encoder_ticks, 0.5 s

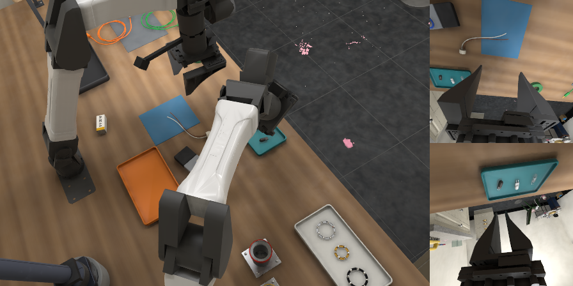R joints 42 53 43 48 102 27, 511 83 75, 56 23 -80, -23 97 12, 16. L joints 1 29 73 83 90 -2, 398 295 107, -7 1 -100, 6 100 0, 75. Camera 225 -341 796, 18 52 -83, 86 -49 -12
2523,2653,2536,2597,3205,2353,16,2063,2374,2874,2989,3077,2025,75

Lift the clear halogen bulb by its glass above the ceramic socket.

2604,2729,2460,2534,3231,2414,16,2063,2374,2874,2989,3077,2025,75
